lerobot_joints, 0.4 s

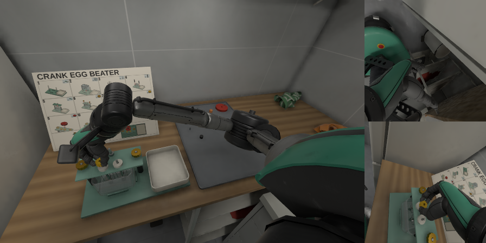R joints 61 36 -58 123 51 -82 33, 423 -3 1005, 0 -1 -100, 76 65 0, 13, tips 15 30 124, 24 57 125, 5 59 125, -10 43 56, -22 42 51. L joints -23 17 16 81 94 -74 60, 275 231 694, 37 -91 18, -12 15 98, 96, tips 15 12 123, 21 -106 124, 4 -106 125, -13 -107 122, -28 -104 102. Torso joints 287. Base. Head -34 36. Camera 108 -49 1352, 62 -45 -64, -56 -83 5
{"right_j1.pos": 61.0, "right_j2.pos": 35.8, "right_j3.pos": -57.8, "right_j4.pos": 123.1, "right_j5.pos": 51.3, "right_j6.pos": -82.2, "right_j7.pos": 32.9, "right_grip.pos": 13, "right_thumb_x.pos": 15.1, "right_thumb_y.pos": 30.0, "right_thumb_z.pos": 124.1, "right_index_x.pos": 24.1, "right_index_y.pos": 56.6, "right_index_z.pos": 125.0, "right_middle_x.pos": 5.0, "right_middle_y.pos": 59.0, "right_middle_z.pos": 125.1, "right_ring_x.pos": -9.9, "right_ring_y.pos": 43.0, "right_ring_z.pos": 55.7, "right_little_x.pos": -21.9, "right_little_y.pos": 42.1, "right_little_z.pos": 50.9, "left_j1.pos": -23.3, "left_j2.pos": 16.8, "left_j3.pos": 15.6, "left_j4.pos": 81.5, "left_j5.pos": 94.0, "left_j6.pos": -73.9, "left_j7.pos": 60.4, "left_grip.pos": 100, "left_thumb_x.pos": 15.1, "left_thumb_y.pos": 12.0, "left_thumb_z.pos": 123.1, "left_index_x.pos": 21.1, "left_index_y.pos": -105.7, "left_index_z.pos": 124.2, "left_middle_x.pos": 4.0, "left_middle_y.pos": -106.2, "left_middle_z.pos": 125.3, "left_ring_x.pos": -12.5, "left_ring_y.pos": -106.9, "left_ring_z.pos": 121.5, "left_little_x.pos": -28.1, "left_little_y.pos": -104.4, "left_little_z.pos": 102.2, "t1.pos": 286.9, "forward.pos": 0.0, "left.pos": 0.0, "turn_left.pos": 0.0, "pan.pos": -33.9, "tilt.pos": 36.1}

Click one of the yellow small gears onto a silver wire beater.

{"right_j1.pos": 60.4, "right_j2.pos": 35.8, "right_j3.pos": -58.2, "right_j4.pos": 122.6, "right_j5.pos": 50.7, "right_j6.pos": -81.4, "right_j7.pos": 32.4, "right_grip.pos": 0, "right_thumb_x.pos": 15.7, "right_thumb_y.pos": 49.9, "right_thumb_z.pos": 117.8, "right_index_x.pos": 22.0, "right_index_y.pos": 48.1, "right_index_z.pos": 121.5, "right_middle_x.pos": 5.1, "right_middle_y.pos": 47.7, "right_middle_z.pos": 119.7, "right_ring_x.pos": -10.0, "right_ring_y.pos": 43.3, "right_ring_z.pos": 55.5, "right_little_x.pos": -21.3, "right_little_y.pos": 41.2, "right_little_z.pos": 51.4, "left_j1.pos": -23.3, "left_j2.pos": 16.8, "left_j3.pos": 15.6, "left_j4.pos": 81.5, "left_j5.pos": 94.0, "left_j6.pos": -73.9, "left_j7.pos": 60.4, "left_grip.pos": 100, "left_thumb_x.pos": 15.1, "left_thumb_y.pos": 12.0, "left_thumb_z.pos": 123.1, "left_index_x.pos": 21.1, "left_index_y.pos": -105.6, "left_index_z.pos": 124.2, "left_middle_x.pos": 4.0, "left_middle_y.pos": -106.2, "left_middle_z.pos": 125.3, "left_ring_x.pos": -12.5, "left_ring_y.pos": -106.9, "left_ring_z.pos": 121.5, "left_little_x.pos": -28.1, "left_little_y.pos": -104.4, "left_little_z.pos": 102.2, "t1.pos": 286.9, "forward.pos": -0.2, "left.pos": 0.0, "turn_left.pos": 0.0, "pan.pos": -33.9, "tilt.pos": 36.0}
